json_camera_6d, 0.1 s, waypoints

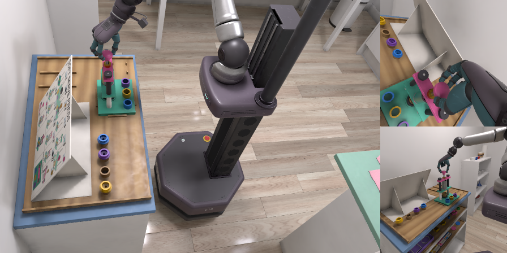R -303 -265 1201, -18 56 81, -74 46 -49, 31, tips 17 22 124, 23 69 124, -2 67 124, -10 43 56, -22 42 51. Base. Camera 1116, 17 -58 -79
{"arm": {"position": [-0.303, -0.265, 1.201], "rotation": [0.648, 0.687, -0.329, -0.739, 0.463, -0.489], "gripper": 0.031, "thumb": [0.017, 0.022, 0.124], "index": [0.023, 0.069, 0.124], "middle": [-0.002, 0.067, 0.124], "ring": [-0.010, 0.043, 0.056], "little": [-0.022, 0.042, 0.051]}, "base": [0.000, 0.000, 0.000]}

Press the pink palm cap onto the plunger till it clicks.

{"arm": {"position": [-0.305, -0.260, 1.211], "rotation": [0.648, 0.685, -0.334, -0.741, 0.463, -0.487], "gripper": 0.016, "thumb": [0.022, 0.074, 0.097], "index": [0.021, 0.044, 0.116], "middle": [0.005, 0.043, 0.113], "ring": [-0.010, 0.043, 0.055], "little": [-0.022, 0.042, 0.051]}, "base": [0.000, 0.000, 0.000]}
